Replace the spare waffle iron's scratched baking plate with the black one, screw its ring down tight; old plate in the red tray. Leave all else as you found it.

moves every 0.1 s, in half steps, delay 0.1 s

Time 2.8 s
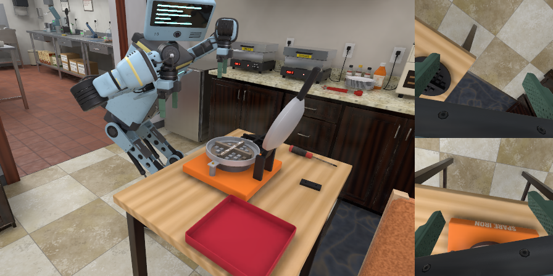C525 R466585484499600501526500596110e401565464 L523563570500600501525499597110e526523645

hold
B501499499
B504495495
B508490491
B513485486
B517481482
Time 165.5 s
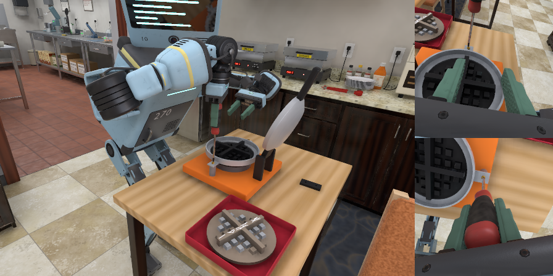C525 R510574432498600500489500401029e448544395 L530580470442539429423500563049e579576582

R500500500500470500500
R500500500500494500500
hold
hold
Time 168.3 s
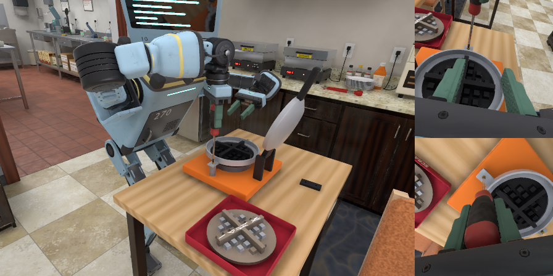C525 R510575433502600499488501599029e440527398 L530580470442539429423500563049e579576582

R501510496502614501500e496478511
R501510496502612501500e495476513
R501510498500612500500e497476514
R501512498500614500500e499476515
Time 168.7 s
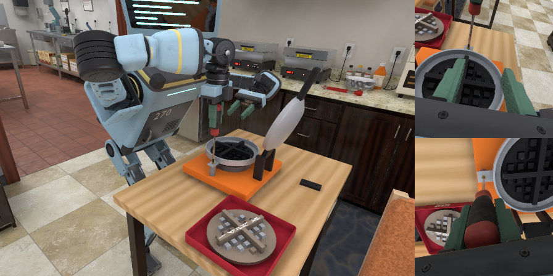C525 R510575432501600499558500581029e439523401 L530580470442539429423500563049e579576582

R499508497500614500500e498474516
R499506497500614500500e498474516
R499500497499584502500
R501496498499538502500
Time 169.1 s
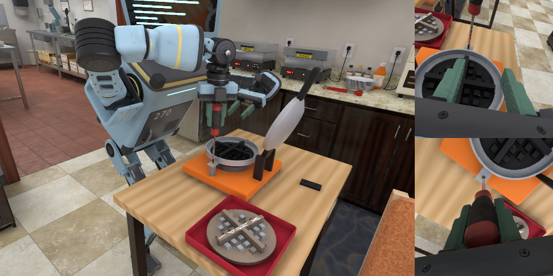C525 R510575432500600498600500508029e438517404 L530580470442539429423500563049e579576582

R500494500500478500500e505522487
R499494502498422499500
R500498500498392499500
R502498501500384500500e506526485
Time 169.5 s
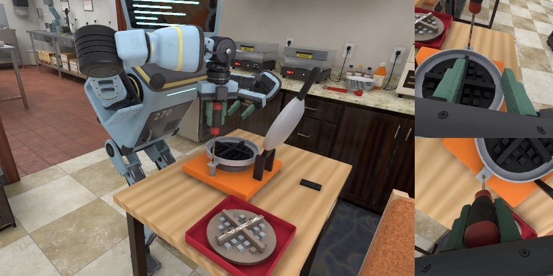C525 R510574432501600498586500551029e439522401 L530580469442539429423500563049e579576582

R500500500499382502500
R500500500498382499500e504524489
R500500500498382499500
R499500502498382499500e506524490
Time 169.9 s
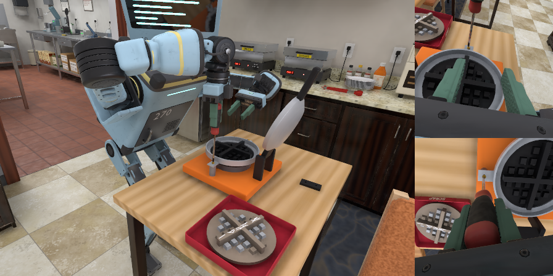C525 R511574432502600499525501597029e440527399 L531580470442539429423500563049e579576582

R499500502500382500500
R500500500499382502500e508526490
R500500500497382501500
R501500503498382499500e508518495
